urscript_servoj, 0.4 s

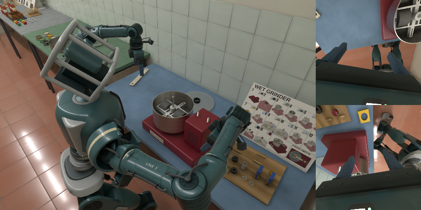R joints 130 67 -122 99 128 -90 97, 405 -308 272, -14 37 -92, -93 -36 0, 76. L joints 142 56 -114 113 123 -99 43, 360 249 353, -1 0 -100, -18 -98 0, 110. Torso joints 327. Base. Camera -26 -707 952, 35 68 -65, 87 -49 -4
servoj([2.2662, 1.1711, -2.1290, 1.7276, 2.2368, -1.5735, 1.6987]) # right
rq_move(80) # right
servoj([2.4780, 0.9773, -1.9856, 1.9739, 2.1548, -1.7259, 0.7564]) # left
rq_move(0) # left
set_torso([0.327])
set_base([0.000, 0.000, 0.0000])

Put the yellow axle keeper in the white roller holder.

servoj([2.1243, 1.2120, -2.1598, 1.7785, 2.1428, -1.4227, 1.6562]) # right
servoj([2.4784, 0.9790, -1.9856, 1.9744, 2.1548, -1.7262, 0.7558]) # left
